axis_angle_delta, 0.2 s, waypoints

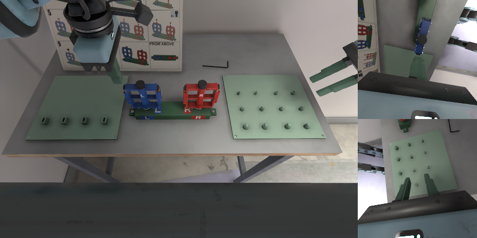R 493 -369 95, 0 62 -79, 100 1 0, 36. L 468 143 147, 0 1 -100, -100 -1 0, 0. Base. Head 0 60. Camera 190 0 441, 50 0 -87, 0 -100 0

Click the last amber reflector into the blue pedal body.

right position: 0.0 0.0 0.0
left position: 0.0 0.1 -0.9
head: 0.1 -0.1
